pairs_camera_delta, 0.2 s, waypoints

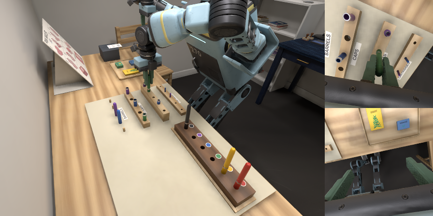R -79 -428 985, -2 78 63, -47 -57 68, 110. L -63 -120 823, -2 77 63, 82 -35 46, 13. Base. Camera 534, 2 -78 -63

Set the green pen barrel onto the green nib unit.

R: position x=+1 y=+0 z=-1 | L: position x=+0 y=-3 z=-2 rotation rx=+0.0 ry=+0.1 rz=+0.1 grip=-13 | base forward=+0 left=+0 turn_left=+0.0
